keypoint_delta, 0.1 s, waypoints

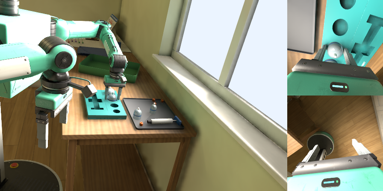R -169 391 555, 0 100 0, -11 0 -99, 110. L -66 595 1228, -1 100 0, -94 -1 -34, 59. Base. Camera 633, 7 41 91, 98 -18 0

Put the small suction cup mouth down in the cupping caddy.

R500500501500499499500499499 L499496500502501500502499500 B500500500
